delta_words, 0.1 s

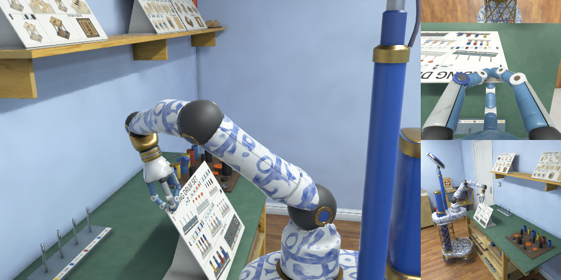R -123 512 1090, 33 94 -9, -67 16 -72, 0, tips 0 -7 146, 6 2 146, -9 4 147. Base. Camera 772, -1 28 96, 100 3 0

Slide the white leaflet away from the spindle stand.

R left 3 up 1 near 10 tipaway 0 open 16t500516489i476488482m525486482 B500500500
